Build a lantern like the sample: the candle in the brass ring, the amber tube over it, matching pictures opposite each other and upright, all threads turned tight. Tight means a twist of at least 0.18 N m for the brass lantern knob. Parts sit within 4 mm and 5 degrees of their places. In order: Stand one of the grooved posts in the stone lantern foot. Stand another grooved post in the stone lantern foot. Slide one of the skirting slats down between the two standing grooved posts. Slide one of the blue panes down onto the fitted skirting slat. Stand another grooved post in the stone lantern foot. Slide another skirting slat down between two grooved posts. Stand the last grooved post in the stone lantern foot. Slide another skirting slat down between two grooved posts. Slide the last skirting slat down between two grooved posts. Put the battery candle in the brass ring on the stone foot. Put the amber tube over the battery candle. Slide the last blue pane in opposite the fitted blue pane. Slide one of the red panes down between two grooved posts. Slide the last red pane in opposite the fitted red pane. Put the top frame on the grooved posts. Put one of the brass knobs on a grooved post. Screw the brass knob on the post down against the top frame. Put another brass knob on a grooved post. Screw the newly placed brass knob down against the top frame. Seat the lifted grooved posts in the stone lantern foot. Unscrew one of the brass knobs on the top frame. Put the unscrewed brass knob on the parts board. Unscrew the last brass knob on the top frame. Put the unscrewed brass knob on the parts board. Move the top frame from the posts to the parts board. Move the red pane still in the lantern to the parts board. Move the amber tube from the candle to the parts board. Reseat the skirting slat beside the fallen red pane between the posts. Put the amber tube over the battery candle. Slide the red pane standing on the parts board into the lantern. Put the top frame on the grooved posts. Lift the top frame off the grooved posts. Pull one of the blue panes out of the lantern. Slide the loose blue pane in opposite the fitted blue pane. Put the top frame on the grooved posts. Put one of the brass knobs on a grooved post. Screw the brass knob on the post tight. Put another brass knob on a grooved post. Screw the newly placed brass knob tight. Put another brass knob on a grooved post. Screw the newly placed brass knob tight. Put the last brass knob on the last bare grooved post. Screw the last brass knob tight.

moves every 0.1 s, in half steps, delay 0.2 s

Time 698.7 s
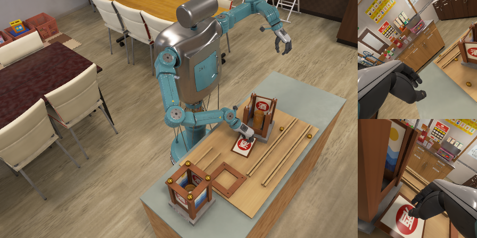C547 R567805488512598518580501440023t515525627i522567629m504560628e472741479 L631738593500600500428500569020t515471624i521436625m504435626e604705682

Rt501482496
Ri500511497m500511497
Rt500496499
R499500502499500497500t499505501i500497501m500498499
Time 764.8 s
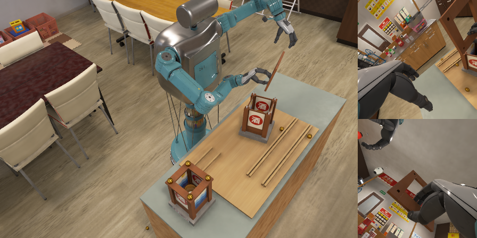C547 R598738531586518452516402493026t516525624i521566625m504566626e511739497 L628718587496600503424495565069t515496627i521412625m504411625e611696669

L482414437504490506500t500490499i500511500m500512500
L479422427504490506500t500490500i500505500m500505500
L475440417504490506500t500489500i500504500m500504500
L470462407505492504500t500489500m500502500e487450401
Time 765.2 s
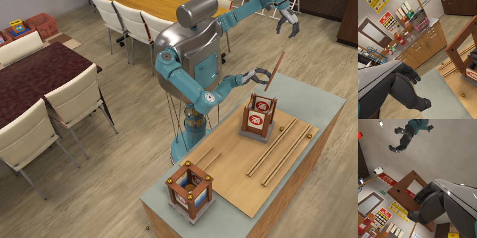C547 R598738531586518452516402493026t516525624i521566625m504566626e511739497 L625698575491599505420489559049t515490624i521427625m504426625e615683651

L469482398505492504500t500498500i500503500e481458400
L468494395502492505500t500493499i500507499m500504500e477468401
L468502395502492505500t500497500i501500500m500501500e473478399
L468504395503492503500t500494499i500502499m500501499e465482398
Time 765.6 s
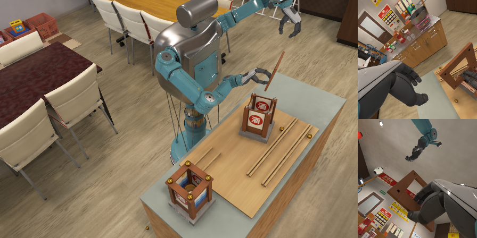C547 R598738531586518452516402493026t516525624i521566625m504566626e511739497 L619688556486599508417484554034t515479624i521431625m504430625e613672629

L470508402503492503500t500499500i500496500m500499500
L471518416501494503500
L477530444501496503500i500497501m500499501
L484542474
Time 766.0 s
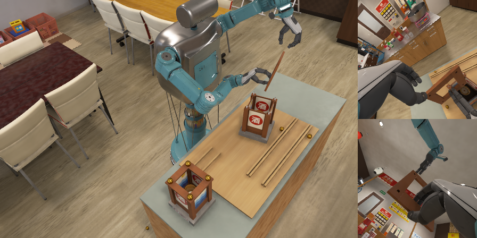C547 R598738531586518452516402493026t516525624i521566625m504566626e511739497 L612689534482598510415479548028t516475624i521433625m504432625e606667607

Rt501526492 L491536496
L497518503
hold
L498500499
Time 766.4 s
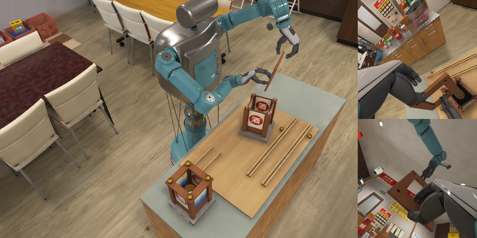C547 R598738531586518452516402493026t515525624i521566625m504566626e511739497 L608696527480597511414478546030t515475624i521430626m504431625e604670601

hold
hold
hold
hold
hold
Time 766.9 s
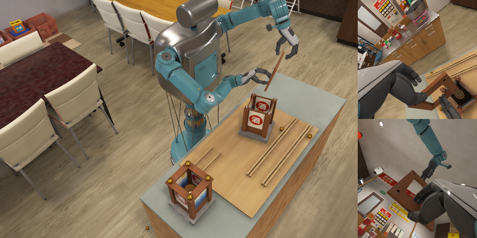C547 R598738531586518452516402493026t515525624i521565625m504566626e511739497 L608697527481598510414478546030t515475624i521430626m504431626e605671601

hold
L497514501
L495528502498500499500
L494532504
L494530504
L495528502
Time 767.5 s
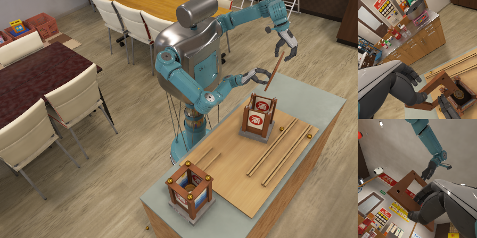C547 R598738531586518452516402493026t515525624i521565625m504566626e511739497 L607701527481598510414479546030t515475624i521430626m504431626e606672602

L495526502e506506507
L497516501
hold
hold
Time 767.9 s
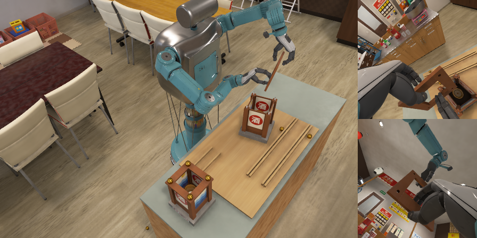C547 R598738531586518452516402493026t515525624i521565625m504566626e511739497 L606706528481598510414479546030t515475624i521430626m504431626e608675603

Lt500496501i500506500m500505500
hold
Lt500495500i500506500m500506500
Lt500494500i500506500m500506500
Lt500495500i500506500m500506500
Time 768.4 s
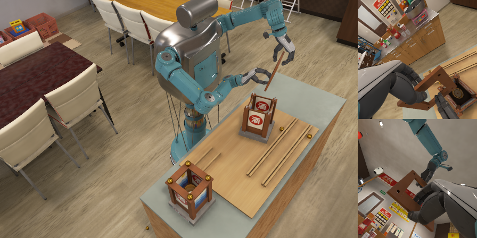C547 R598738531586518452516402493026t515525624i521565625m504566626e511739497 L606706527481598510414479546024t516473625i521434626m504434626e608674604

Lt499495500i500506500m500506500
Lt499495500i500506500m500506500
Lt500494500i500506500m500506500
Lt500499500i500505500m500504500
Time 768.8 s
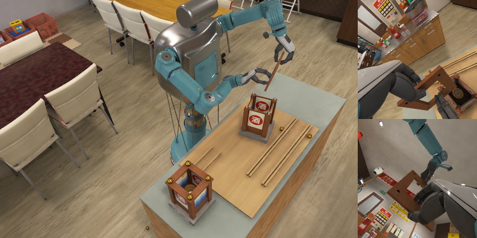C547 R598738531586518452516402493026t515525624i521565625m504566626e511739497 L606706527481598510414479546011t516467625i521441626m504441626e608675604

Lt501490496i500507497m500503498
Lt502480492i499512494m501506496
Lt503472488i498516492m501508495
hold
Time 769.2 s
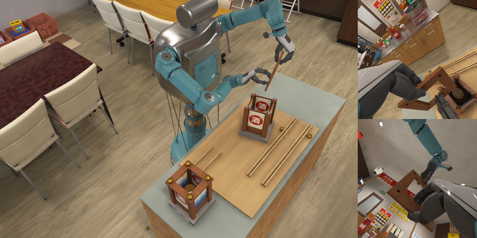C547 R598738531586518452516402493026t515524624i521565625m504566626e511739497 L606706527481598509414479546007t515466625i521445626m504445626e608674604

L499500502i499517492
hold
L500500500m500509496
hold
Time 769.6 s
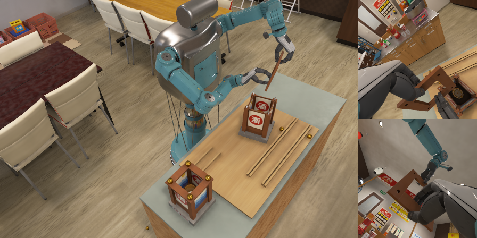C547 R598738531586518452516402493026t515524624i521565625m504566626e511739497 L606707528481598509414479547004t514464624i518445625m504445625e608675604

Rt501514497i500492498m500495499
Rt499500500i500499500m500499500
Rt500499500i500501500m500501500
Rt500499500i500502500m500502500
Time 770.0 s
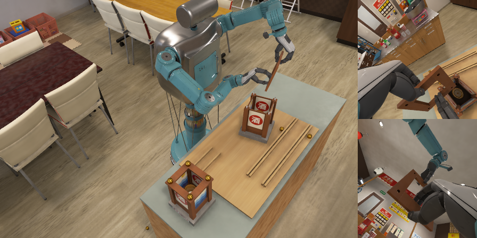C547 R598738531586518452516402493027t515524624i521565625m504566626e511739497 L606707527481598509414479547004t514464624i518445625m504445625e608675604

Rt500499500i500502500m500502500
Rt500498500i500503500m500503500
Rt500493499i500508499m500509499
Ri500509500m500509499
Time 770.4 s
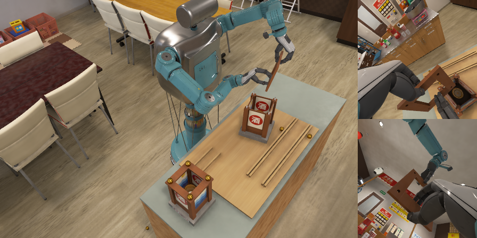C547 R598738531586518452516402493032t515522625i521568626m504568626e511739497 L606707528481598509414479546004t514464624i518445625m504445625e608675604

Rt501496500
hold
hold
Rt500501500
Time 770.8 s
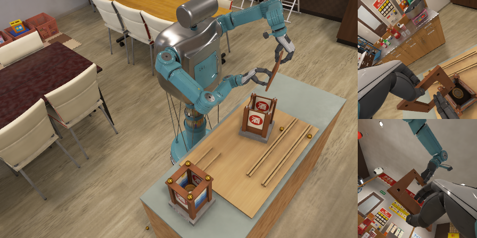C547 R598738531586518452516402493046t515516624i521576625m504577625e511739497 L606707528481598510414479546004t514464624i518445625m504445625e608675604

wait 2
R489498506
R476496512e487516499
R468494515e480528501 Lt502474489i502518492m501508496
R465492518e477534504
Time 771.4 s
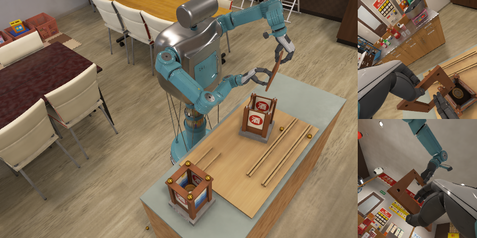C547 R597738532586518452516402493047t515516624i521577626m504578625e511739497 L606707528481598510414479546004t514464624i518445625m504445625e608675604

R461492523e476538506
R458490524e476536508 Li499516493
R472494517e484524507
Li497514494m500510495
